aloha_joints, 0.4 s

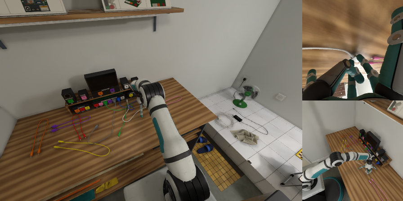R joints 2 59 64 -22 68 125, 702 -114 24, -17 -34 -92, -42 -82 38, 27, tips 0 28 100, 112 -37 129, 14 12 151, -13 11 150, -112 -37 129. Torso joints 631. Base. Camera 20 153 783, 67 -30 -68, -41 -91 0
[0.044, 1.033, 1.113, -0.382, 1.187, 2.179, 0.17, 0.000, 0.028, 0.100, 0.112, -0.037, 0.129, 0.014, 0.012, 0.151, -0.013, 0.011, 0.150, -0.112, -0.037, 0.129, 0.631, 0.000, 0.000, 0.000]

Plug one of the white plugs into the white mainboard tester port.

[0.044, 1.013, 1.120, -0.380, 1.200, 2.172, 0.08, 0.000, 0.028, 0.099, 0.113, -0.037, 0.128, 0.001, 0.009, 0.147, 0.000, 0.009, 0.146, -0.112, -0.036, 0.129, 0.631, 0.000, 0.000, 0.000]
